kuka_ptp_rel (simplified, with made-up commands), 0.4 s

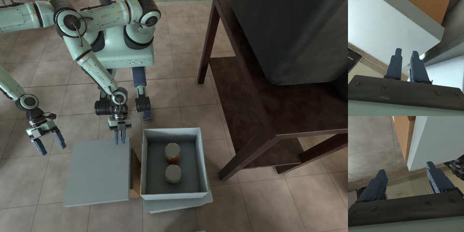R joints 62 49 42 113 -21 -18 -40, 408 -297 409, 67 23 -70, -18 97 15, 80. L joints -68 89 -65 114 -29 -41 106, 391 -9 388, 56 -17 -81, -20 92 -33, 20. Torso joints 23. Camera 757 187 1194, -51 8 -86, 12 99 2

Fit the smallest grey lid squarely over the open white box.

R: PTP_REL {A1 3.87, A2 14.00, A3 5.77, A4 -9.67, A5 -11.39, A6 3.72, A7 -0.96}
L: PTP_REL {A1 6.84, A2 11.08, A3 -0.62, A4 1.16, A5 18.23, A6 -17.80, A7 -13.55}
SET_torso({t1 3.3})
